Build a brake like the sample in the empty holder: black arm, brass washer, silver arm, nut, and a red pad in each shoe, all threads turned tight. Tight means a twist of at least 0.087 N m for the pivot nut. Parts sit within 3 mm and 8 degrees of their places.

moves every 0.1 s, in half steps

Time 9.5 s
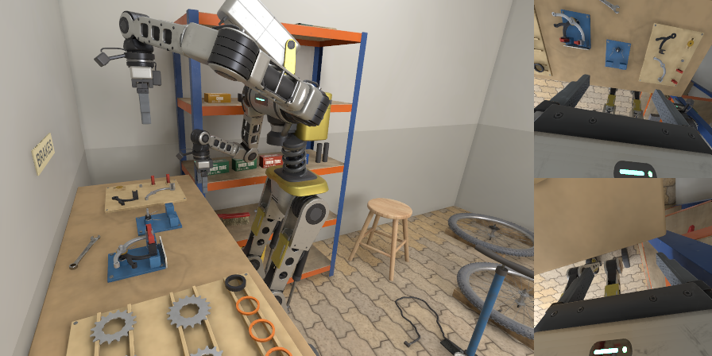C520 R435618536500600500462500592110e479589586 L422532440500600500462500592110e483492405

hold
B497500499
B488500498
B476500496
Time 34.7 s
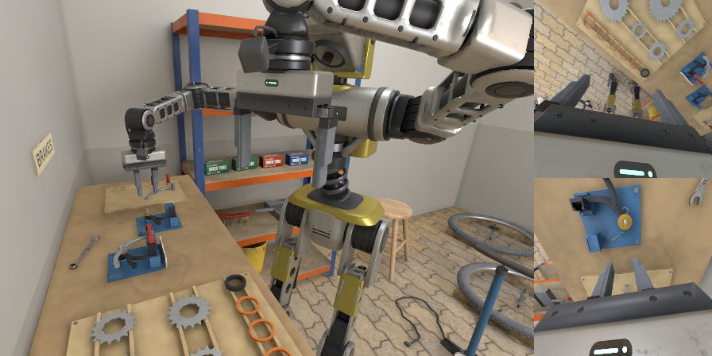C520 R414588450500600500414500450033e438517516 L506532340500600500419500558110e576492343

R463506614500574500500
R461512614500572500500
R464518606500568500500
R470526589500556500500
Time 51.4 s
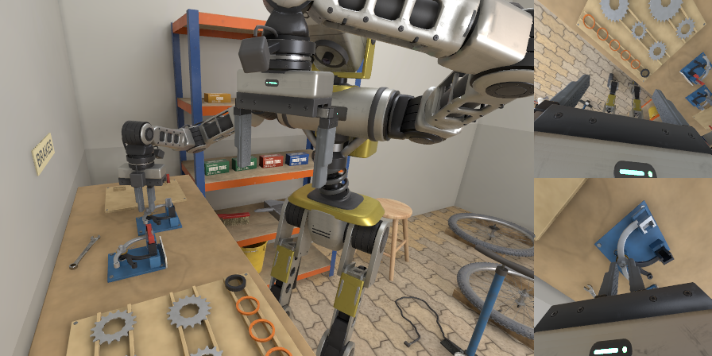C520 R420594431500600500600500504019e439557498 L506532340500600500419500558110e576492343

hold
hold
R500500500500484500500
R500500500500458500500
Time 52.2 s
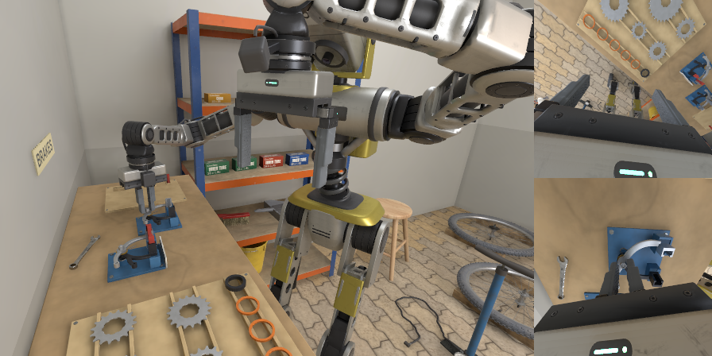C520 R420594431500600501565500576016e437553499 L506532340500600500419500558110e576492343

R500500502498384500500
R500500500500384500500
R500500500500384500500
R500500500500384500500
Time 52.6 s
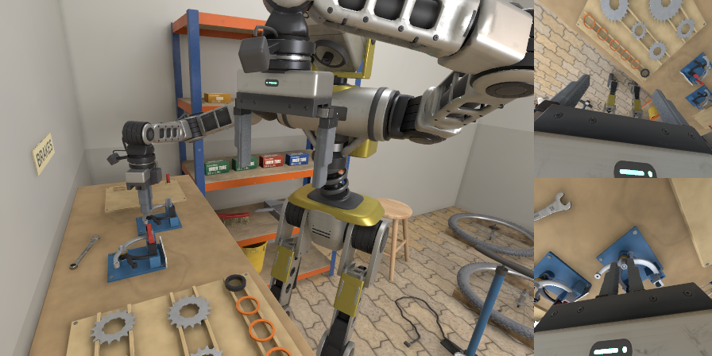C520 R420594431500600500485500599016e436548501 L506532340500600500419500558110e576492343

R500500502500384500500
R500500500500384500500
R498500500500384500500
R500500502500384500500
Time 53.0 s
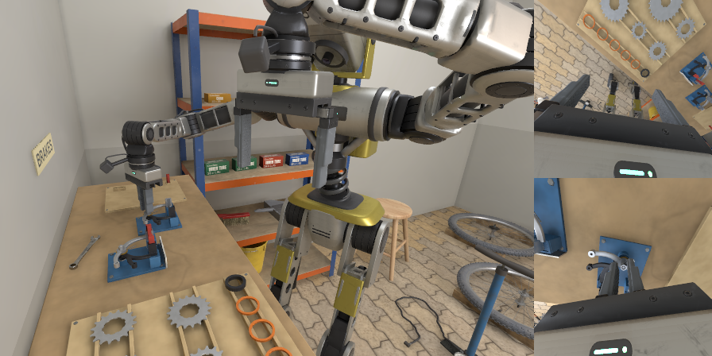C520 R419594431500600500416500554016e435545502 L506532340500600500419500558110e576492343

R500500500500384500500
R500500500500384500500
R500500500500384500500
R500500502500384500500
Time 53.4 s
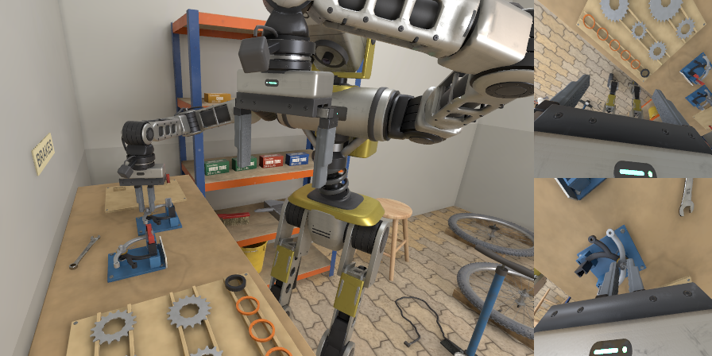C520 R420594431500600500404500471016e434543502 L506532340500600500419500558110e576492343

R500500500500384500500
R500500500500384500500
R500500500500384500500
R500500502500384500500
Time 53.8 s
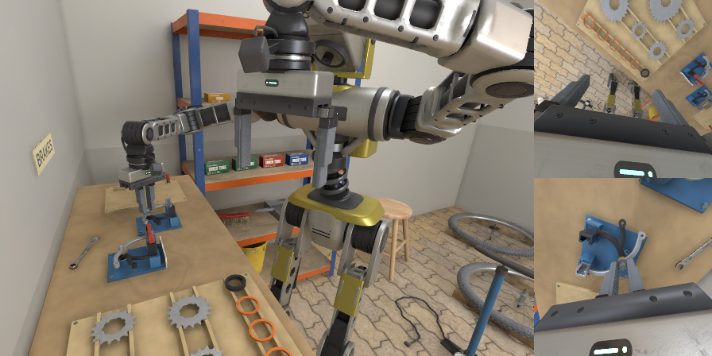C520 R420594432500600500459500409016e434542502 L506532340500600500419500558110e576492343

R500500502500384502500
R500500500500384500500
R500498500500394500500
R500500500500412500500
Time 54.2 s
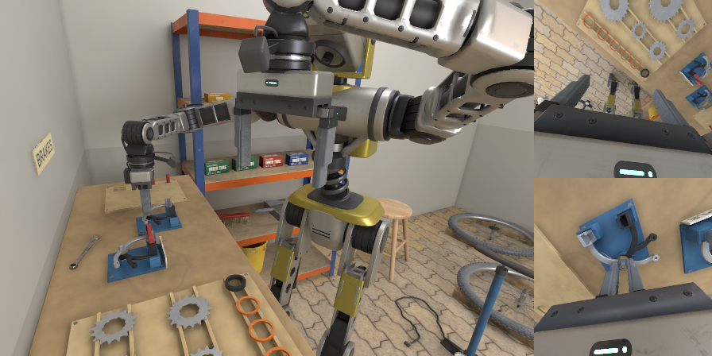C520 R419594432500600501537501407016e433540502 L506532340500600500419500558110e576492343

R500500500500440500484
R500500500498472500500
hold
hold
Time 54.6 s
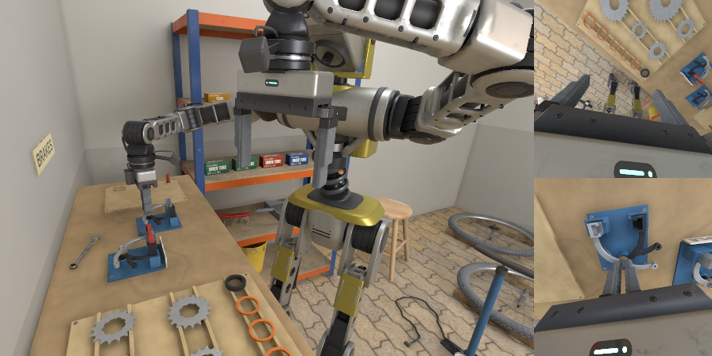C520 R420594432500600500554500416009e433540503 L506532340500600500419500558110e576492343

R500500500500518500500
R500500500500544500500
R500500500500574500500
R500500500500598500500
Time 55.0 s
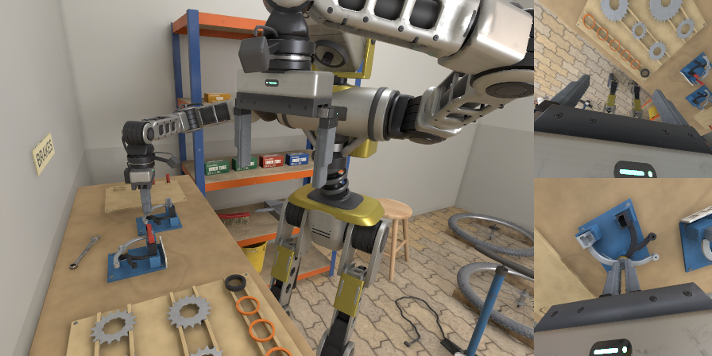C520 R420594432500600500517500402009e434540503 L506532340500600500419500558110e576492343

R500500500500612500500
R500500500500618500500
R500500500500618500500
R500500500500618500500
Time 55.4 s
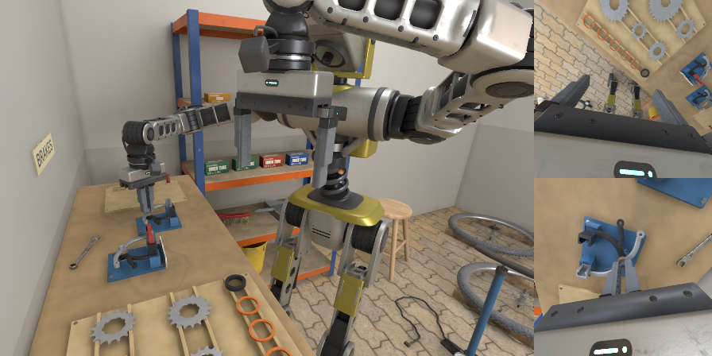C520 R420594432500600500437500423009e434542502 L506532340500600500419500558110e576492343

R500500502500618500500
R500500502500618500500
R500500502500618500500
R500500500500618498500
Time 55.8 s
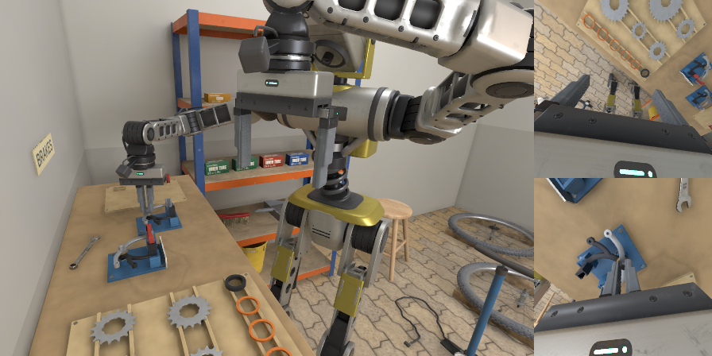C520 R419594432500600500400500499009e434543502 L506532340500600500419500558110e576492343

R500500500500618498500e500504498
R500500502500618500500
R500500502500618500500
R500500502500618500500
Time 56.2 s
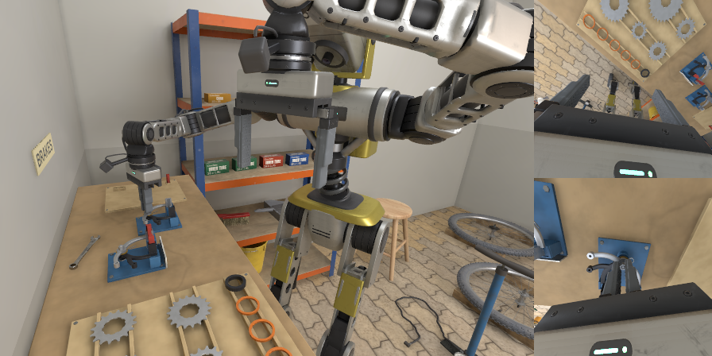C520 R419594432500600500435500576009e435544502 L506532340500600500419500558110e576492343

R500500500500618500500
R500500500500618498500
R502500500500618498500
R502500500500618500500
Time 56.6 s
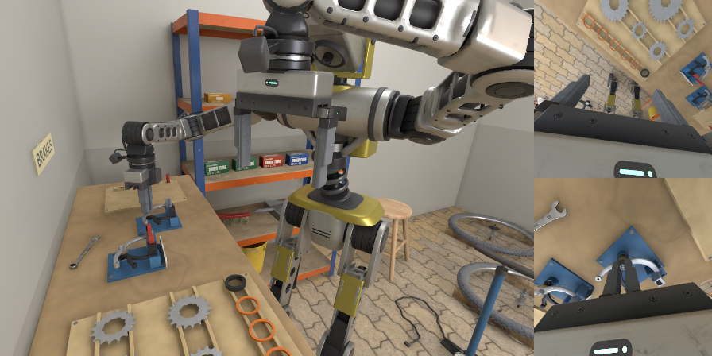C520 R419594432500600500516500599009e436547501 L506532340500600500419500558110e576492343

R502500500500618500500
R500500500500618500500
R500500500500618500500
R500500500500618500500
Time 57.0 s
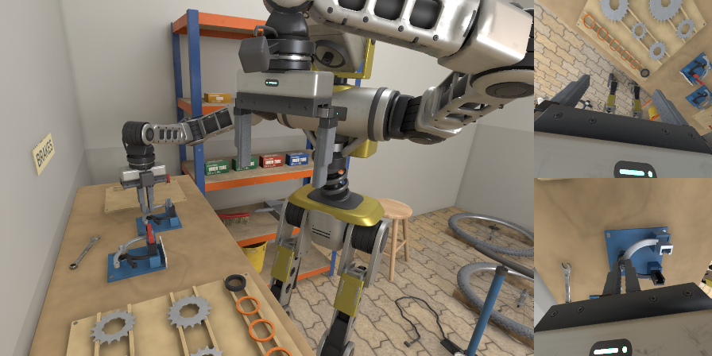C520 R419594432500600500586500551009e437551501 L506532340500600500419500558110e576492343

R500500500500608500500
R500500500500590500500
R500500500500560500500
R500500500500528500500
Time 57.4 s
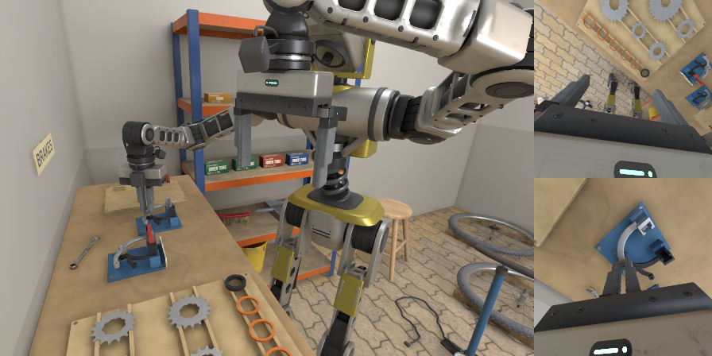C520 R419594432500600500600500497009e439555499 L506532340500600500419500558110e576492343

hold
hold
R500500500500500500510
R500500500500500500507
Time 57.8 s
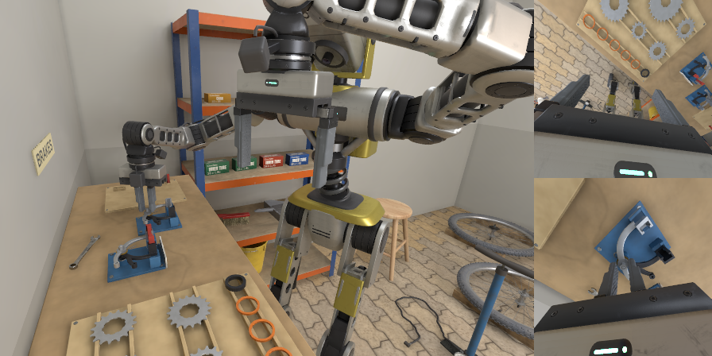C520 R419594432500600500600500496019e439555499 L506532340500600500419500558110e576492343

R500500500500494500500
R500500500500470500500
R500500500500442500500
R500500500500414500500
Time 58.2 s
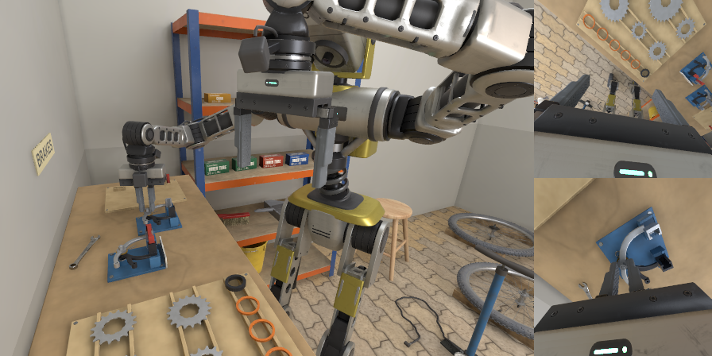C520 R420594432500600500597500525016e438554500 L506532340500600500419500558110e576492343

R500500500500394500500
R500500500500386500500
R500500500500384500500
R500500500500384500500
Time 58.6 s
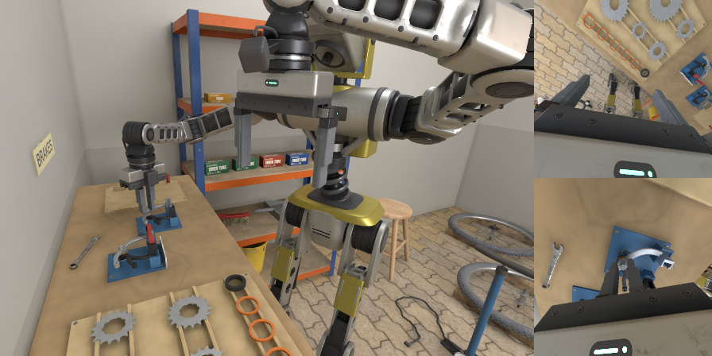C520 R419594432500600500546500589016e437550501 L506532340500600500419500558110e576492343

R500500500500384500500
R500500500500384500500
R500498500500384500500
R500500500500384498500
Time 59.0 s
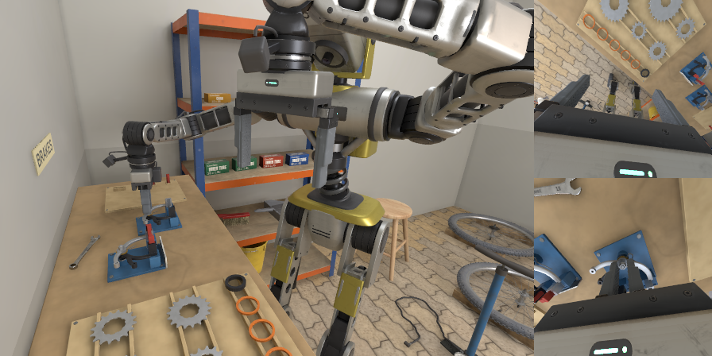C520 R420594432500600500463500593016e435546502 L506532340500600500419500558110e576492343

R500500500500384500500
R500500500500384500500
R500500500500384500500
R500500500500384500500
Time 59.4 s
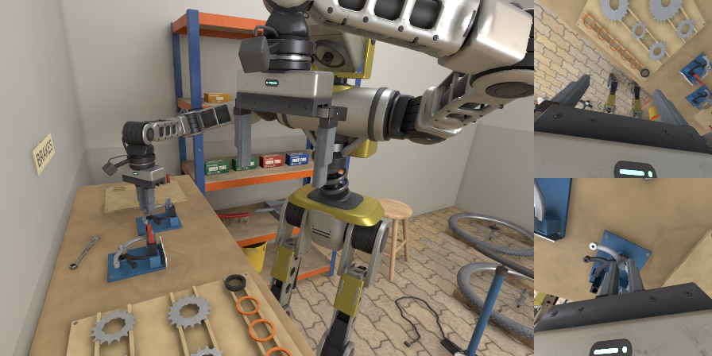C520 R419594432500600500405500533016e435544502 L506532340500600500419500558110e576492343

R500500500500384500500
R500500500500384500500
R500500500500384500500
R500500500500384500500
